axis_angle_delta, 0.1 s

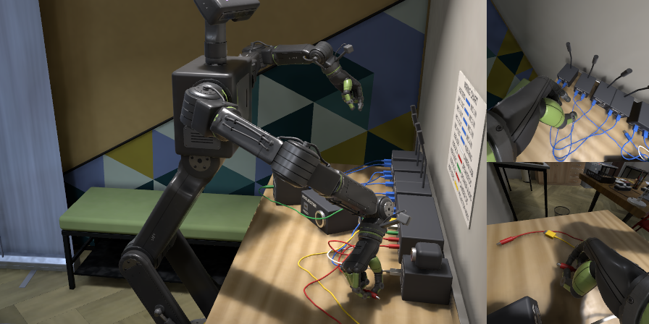R 497 -368 17, 31 -29 -91, -69 -72 -1, 0, tips 18 34 106, 19 54 108, 6 45 62, -10 41 57, -22 41 51. L 419 390 291, 29 -47 -83, -60 -77 23, 13, tips 15 -27 124, 15 -67 125, 7 -43 74, -10 -40 66, -21 -39 60. Base. Camera 454 -1557 794, -21 91 -35, 98 22 0

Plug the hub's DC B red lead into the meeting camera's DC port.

right position: -0.4 1.1 1.8; rotation: 0.35 -0.21 0.91 12.1; gripper: 0.0; thumb: 0.1 0.7 -0.4; index: 0.2 -0.9 -0.5; middle: 0.0 0.0 0.0; ring: 0.0 0.0 0.0; little: 0.0 0.0 0.0
left position: -0.1 0.0 0.0; rotation: 0.37 -0.73 0.57 0.1; gripper: 1.3; thumb: 0.0 0.1 0.0; index: 0.0 0.0 0.0; middle: 0.0 0.0 0.0; little: 0.0 0.0 0.0
base: 0.0 0.0 0.0
